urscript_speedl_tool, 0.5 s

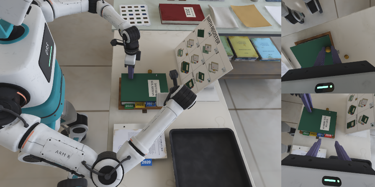R 144 695 454, -2 87 50, 100 0 4, 60. L -16 787 686, 0 100 0, 10 0 99, 25. Base. Camera 1656, 4 81 58, 100 -5 0

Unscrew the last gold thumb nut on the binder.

speedl(in_tool([0.000, 0.000, 0.000, 0.00, 0.00, 0.00]), a=5) # right
rq_move(135) # right
speedl(in_tool([-0.002, 0.000, 0.000, 0.00, 0.01, -2.00]), a=5) # left
rq_move(255) # left
set_base([0.000, 0.000, 0.000])
